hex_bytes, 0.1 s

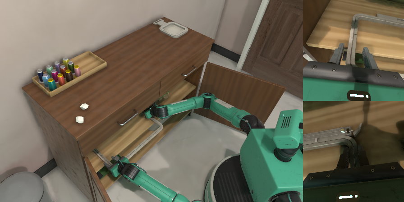R 14 1269 1148, -59 60 54, 67 -1 74, 23. L -169 1253 730, -66 47 58, 66 1 75, 48. Camera 1652, 4 71 70, 100 -6 0

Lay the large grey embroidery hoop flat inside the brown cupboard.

8177E881E800800800FFF7F2802735800800800913
